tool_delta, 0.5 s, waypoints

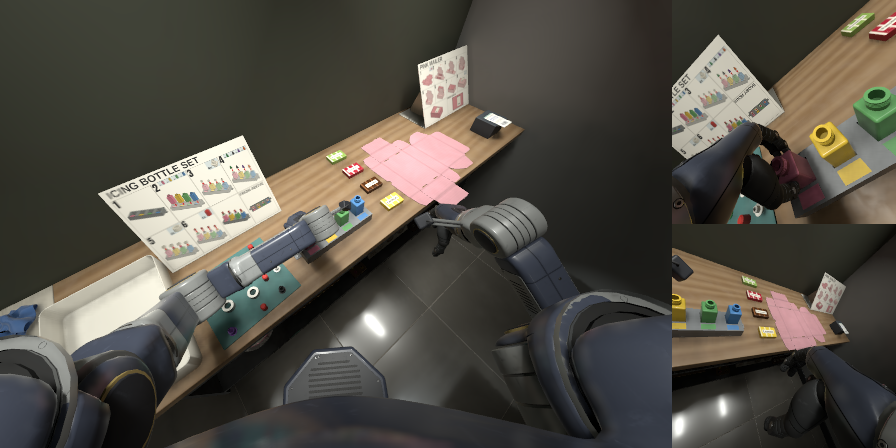R 244 475 292, 0 100 -1, 13 1 99, 68, tips 15 5 125, 24 88 125, 6 89 125, -10 41 66, -21 39 60. L -100 623 390, -2 100 0, 63 1 -78, 35, tips 15 -20 124, 24 -70 125, 6 -70 125, -10 -43 56, -22 -42 51. Base. Camera 711, 0 82 57, 100 0 0

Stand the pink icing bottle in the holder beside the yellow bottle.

R500500500500500500499t500500500i500500500m500500500r500500500l500500500 L500500496500500500507t500504500i500495500m500496500r500500500l500500500 B500500500
